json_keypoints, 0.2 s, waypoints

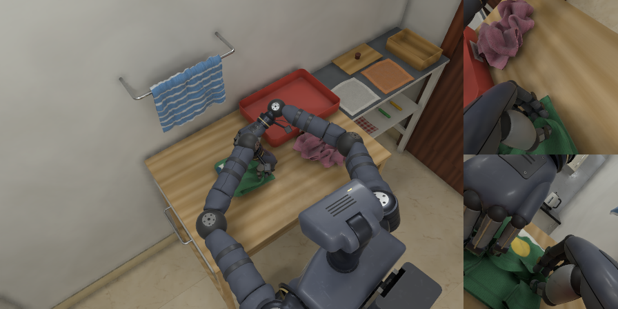R 617 -186 862, 4 43 -90, 10 90 43, 10, tips 15 34 124, 21 59 125, 4 60 125, -13 60 122, -28 62 110. L 496 -164 863, 6 28 -96, 21 93 29, 11, tips 15 -34 124, 21 -59 125, 4 -60 125, -12 -60 121, -28 -61 109. Base. Camera -59 385 2099, 47 -35 -81, -68 -73 -8
{"right": {"points": [611.9, -237.5, 970.6, 615.7, -200.0, 855.7, 618.8, -172.9, 868.6], "thumb": [14.9, 34.4, 124.2], "index": [21.4, 59.3, 124.9], "middle": [4.1, 59.8, 124.9], "ring": [-12.8, 59.8, 121.7], "little": [-28.0, 61.6, 109.6]}, "left": {"points": [488.4, -197.6, 978.0, 498.9, -149.5, 867.5, 492.3, -177.9, 858.7], "thumb": [15.0, -34.3, 123.9], "index": [21.0, -59.3, 124.7], "middle": [3.9, -60.3, 125.1], "ring": [-12.5, -59.9, 121.3], "little": [-27.8, -61.4, 109.1]}, "base": [0.0, 0.0, 0.000]}

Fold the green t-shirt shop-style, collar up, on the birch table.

{"right": {"points": [612.5, -231.6, 975.5, 615.6, -207.8, 856.2, 620.0, -170.5, 870.6], "thumb": [15.3, 29.1, 124.4], "index": [21.4, 65.3, 124.9], "middle": [4.1, 64.8, 124.9], "ring": [-12.8, 64.9, 121.7], "little": [-28.0, 67.6, 109.5]}, "left": {"points": [486.8, -197.2, 979.6, 497.7, -147.6, 869.1, 489.0, -185.2, 858.6], "thumb": [14.4, -28.4, 124.1], "index": [21.0, -64.3, 124.7], "middle": [3.9, -65.3, 125.1], "ring": [-12.5, -64.9, 121.3], "little": [-27.8, -67.4, 109.1]}}
